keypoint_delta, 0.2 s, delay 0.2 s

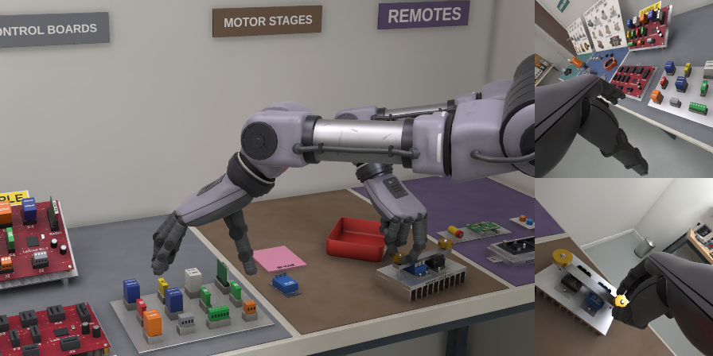R 242 545 1236, -1 100 0, 67 1 -75, 18, tips 16 30 124, 22 62 125, 5 62 125, -12 42 56, -28 40 51. L -73 447 969, 0 100 0, 99 0 -17, 96, tips 15 12 123, 26 -105 124, 5 -106 125, -16 -106 122, -40 -102 103. Base. Camera 1483, 1 32 95, 100 -2 0

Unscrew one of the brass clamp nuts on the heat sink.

R499498499495500499509500500t499499500i500501500m500501501r500499501l500500500 L500500500501500500501500500 B500500500
